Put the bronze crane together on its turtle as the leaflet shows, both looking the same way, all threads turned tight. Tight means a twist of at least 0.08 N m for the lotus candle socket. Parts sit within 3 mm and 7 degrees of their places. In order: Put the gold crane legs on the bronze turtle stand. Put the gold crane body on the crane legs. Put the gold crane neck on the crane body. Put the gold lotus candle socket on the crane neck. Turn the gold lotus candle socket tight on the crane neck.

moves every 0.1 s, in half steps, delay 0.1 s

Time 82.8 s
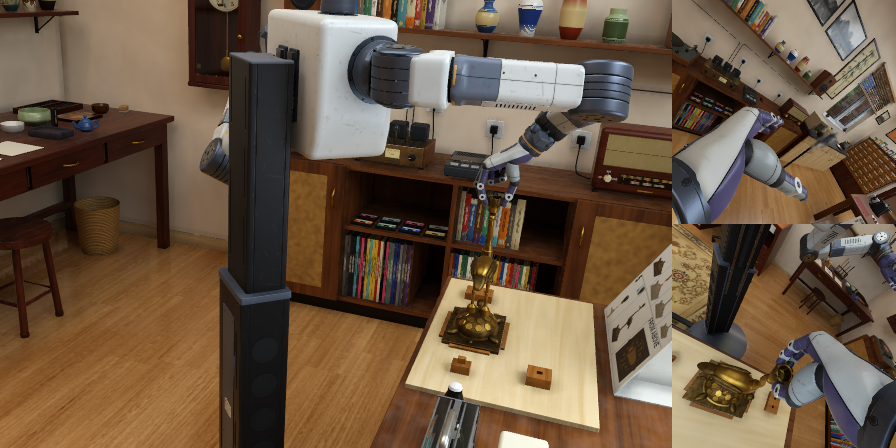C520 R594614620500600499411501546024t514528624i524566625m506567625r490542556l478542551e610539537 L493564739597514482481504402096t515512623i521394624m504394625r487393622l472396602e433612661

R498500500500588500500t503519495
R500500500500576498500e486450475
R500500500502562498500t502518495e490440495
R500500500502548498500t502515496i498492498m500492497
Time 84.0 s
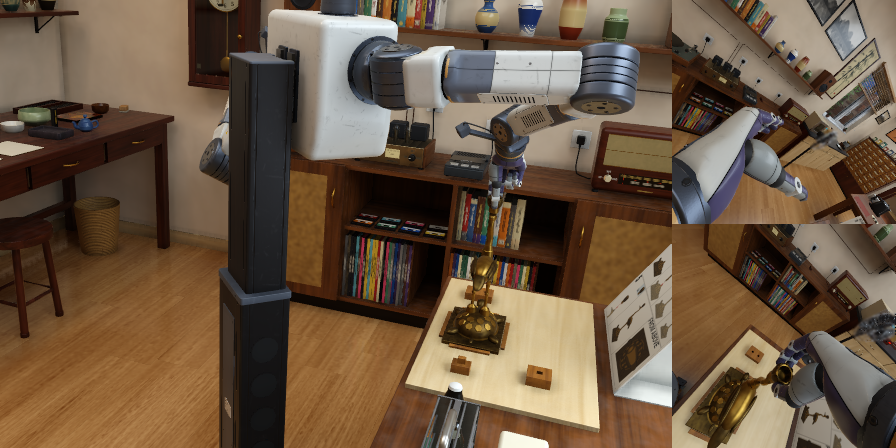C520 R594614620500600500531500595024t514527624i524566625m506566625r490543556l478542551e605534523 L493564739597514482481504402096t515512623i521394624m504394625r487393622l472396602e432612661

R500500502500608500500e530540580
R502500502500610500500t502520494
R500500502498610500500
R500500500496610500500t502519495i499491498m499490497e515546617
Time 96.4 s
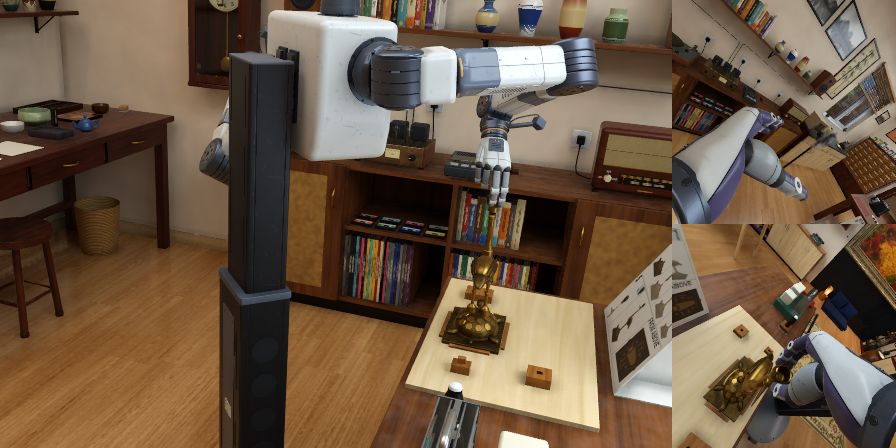C520 R594614622499600497489497401024t515527624i524565625m506566625r490543556l478542551e609534579 L493564739597514482481504402096t515512623i521394624m504394625r487393622l472396602e432613661

R497498490t500511497i499494498m500494498
R498498494504500500500t500510497i499495498m500495498
hold
Rt501513497i499494499m500494498
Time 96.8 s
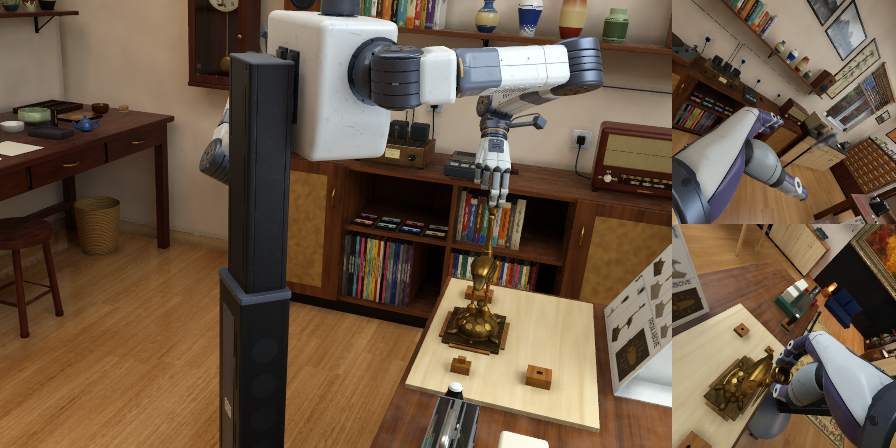C520 R594614621500600500489500401024t515526624i524565625m506566625r490543556l478542551e610533575 L493564739597514482481504402096t515512623i521394624m504394625r487393622l472396602e432613661

Rt502516496i498492498m500492497
Rt502518495i498491498m500491497
R500498500498506500500
R498498498500518500500t501516496i499492498m500492497
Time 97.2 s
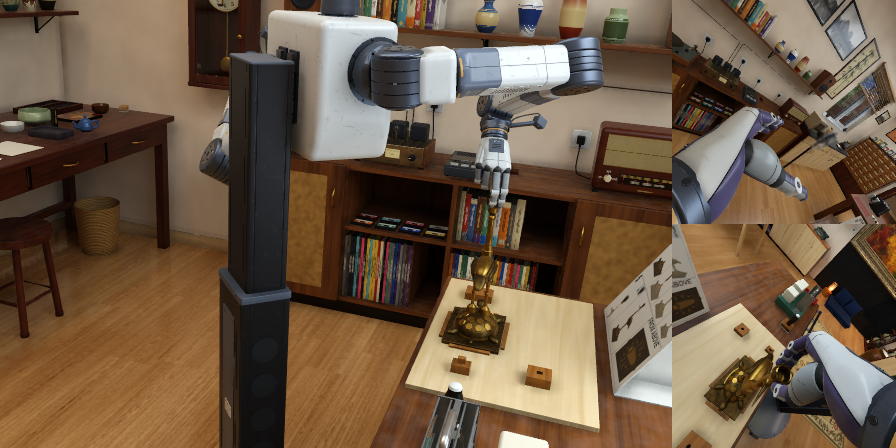C520 R594614621500600500488500401024t515527624i523565625m506566625r490543556l478542551e610533575 L493564739597514482481504402096t515512623i521394624m504394625r487393622l472396602e432613661

R498498498500544500500t501515496
R500500498500578500500t501514496i499493498m500493497e506508470
R500500498500600500500t502513497
R500498498500606500500i499494498
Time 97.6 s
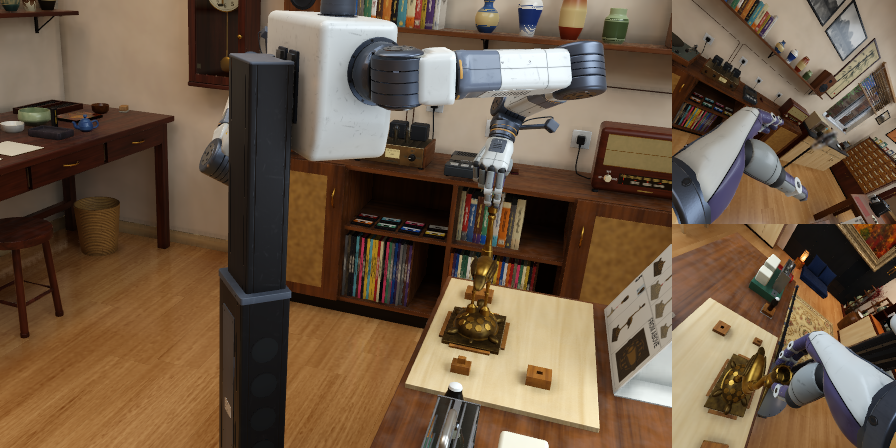C520 R594614620500600500450500414024t514527624i524565625m506566625r490543556l478542551e611535572 L493564739597514482481504402096t515512623i521394624m504394625r487393622l472396602e432613661

R500498498500608500500t502512497e508510426
R500498500502608500500m500494498
R500498500502610500500e501502412
R498498500502610502500t502514496m500493497
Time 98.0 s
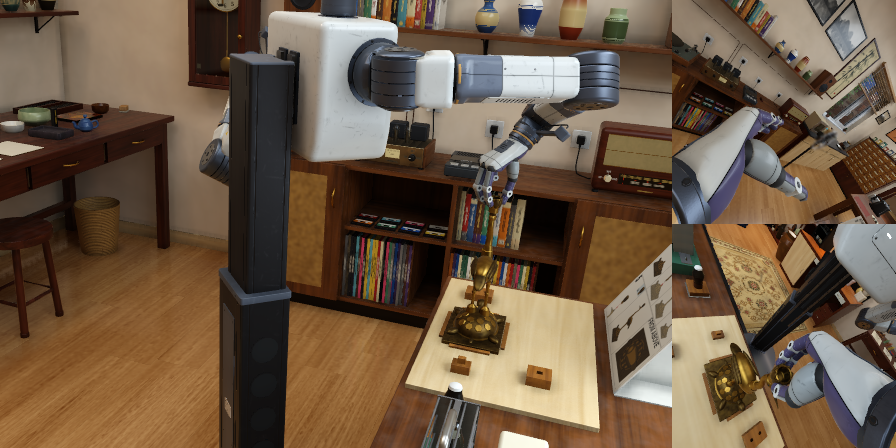C520 R594614620501600500404500474024t515526624i524565625m506566625r490543556l478542551e613537558 L493564739597514482481504402096t515512623i521394624m504394625r487393622l472396602e432613662

R500498498502608500500e489494403
R498498498500608500500
R498498500500608500500t502515496i498493498e479478410
R498498500502610500500t502517496i498492498m500492497
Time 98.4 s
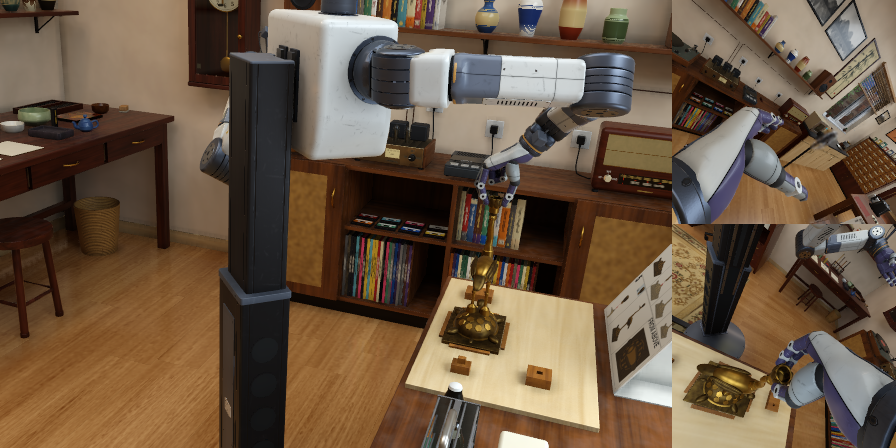C520 R594614620500600499413500550024t515527624i524565625m506566625r490543556l478542551e611537539 L493564739597514482481504402096t515512623i521394624m504394625r487393622l472396602e433612661

R498498500502596498500t502517495m500491497e478458444
R498498500502570498500
R500498500502550498500
R500498500500544500500t502516496m500492497e492450503
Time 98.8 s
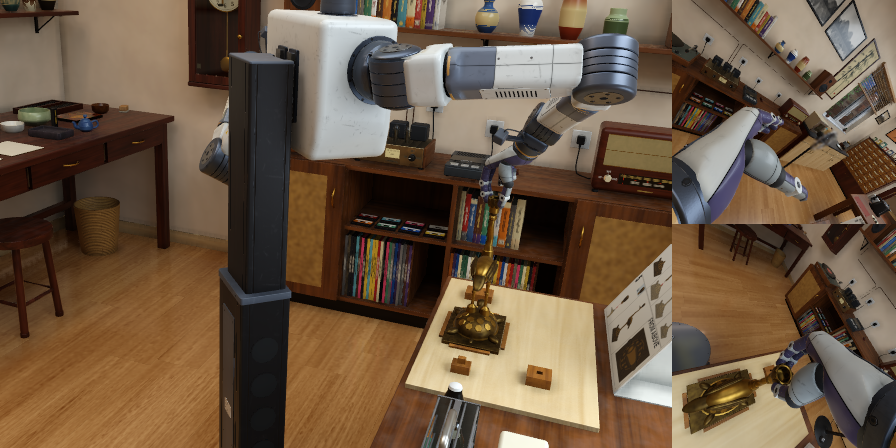C520 R594614620500600500458500591024t515527624i523565625m506566625r490543556l478542551e607529527 L492564739597514482481504402096t515512623i521394624m504394625r487393622l472396602e432612661

R500498500500544500500
R498498500500542500500e495456514
R496498500500540500500t502515496e497500490
R498498500500540500500t502514496i499493498e498542468
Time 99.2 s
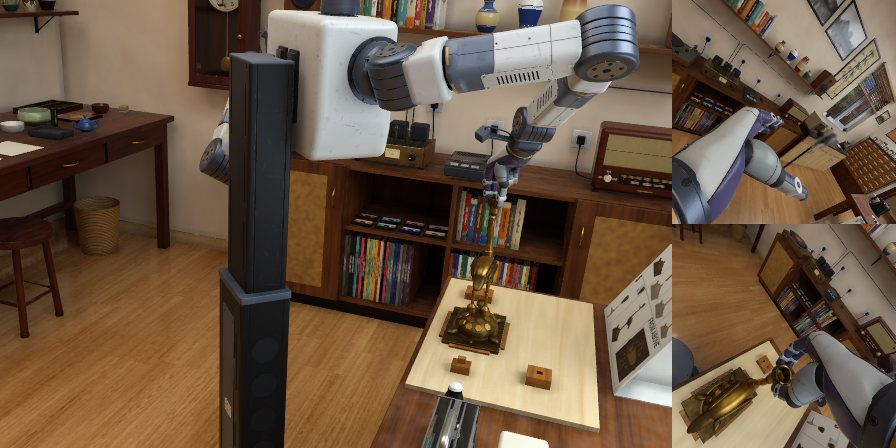C520 R594614620500600500487500599024t515527624i523565625m507566625r490543556l478542551e605519529 L493564740597514482481504402096t515512623i521394624m504394625r487393622l472396602e432612661

R502498498500540500500m500493498e497564460
R502498498500540500500t502513497
R502500500500546500500
R500500502498564498500
